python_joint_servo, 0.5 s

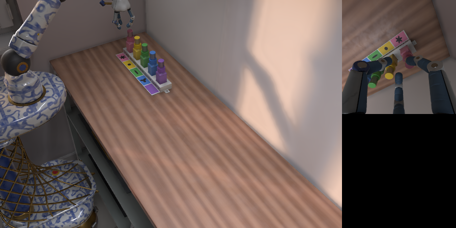R joints -15 43 3 60 -1 76 -9, 615 168 206, 0 1 -100, 90 44 1, 35, tips 0 -25 145, 22 13 145, -23 13 145. Torso joints 576. Base. Camera -37 -1340 1110, 39 62 -69, 85 -53 1
arm.servo_j([-0.265, 0.752, 0.046, 1.055, -0.021, 1.332, -0.149])
arm.gripper.move(0.035)
arm.move_thumb(0.000, -0.025, 0.145)
arm.move_index(0.022, 0.013, 0.145)
arm.move_middle(-0.023, 0.013, 0.145)
torso.move(0.576)
base.move(0.000, 0.000, 0.000)

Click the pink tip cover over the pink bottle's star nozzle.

arm.servo_j([-0.200, 0.437, 0.123, 1.504, -0.045, 1.216, -0.469])
arm.gripper.move(0.059)
arm.move_thumb(0.000, -0.037, 0.146)
arm.move_index(0.033, 0.019, 0.147)
arm.move_middle(-0.033, 0.019, 0.146)
